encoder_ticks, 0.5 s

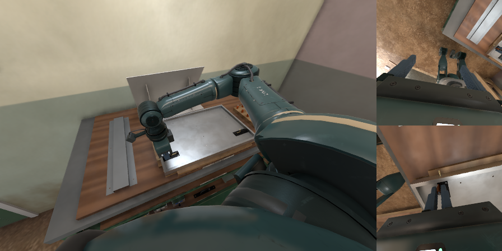R joints 91 43 -102 118 86 -86 0, 378 -169 63, -3 -10 -99, 97 -26 0, 10. L joints 150 55 -113 110 -49 105 -126, 333 249 372, 0 0 -100, 0 -100 0, 110. Torso joints 389. Base. Head -39 42. Camera 95 -53 484, 58 -47 -67, -63 -78 0
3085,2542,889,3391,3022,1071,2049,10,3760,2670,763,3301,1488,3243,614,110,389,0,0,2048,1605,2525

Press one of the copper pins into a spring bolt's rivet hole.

3083,2540,890,3390,3021,1068,2051,0,3760,2671,763,3302,1488,3243,614,110,389,0,0,2048,1606,2523
